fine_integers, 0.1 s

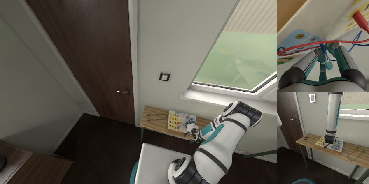R 552 -207 63, 77 2 -64, 64 2 77, 35, tips 0 28 100, 12 2 144, 15 20 147, -14 19 147, -11 2 144. Base. Camera 18 205 1017, 65 17 -74, 25 -97 0
55185,-20657,6330,16780,17280,8042,3523,0,2783,9966,1192,222,14388,1459,1999,14661,-1446,1950,14665,-1083,211,14427,0,0,0

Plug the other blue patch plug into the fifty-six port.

55065,-20607,5864,16829,17303,8018,3545,0,2751,9959,-84,-60,13741,1510,1981,14585,-1430,1946,14668,189,-45,13764,0,-1,0
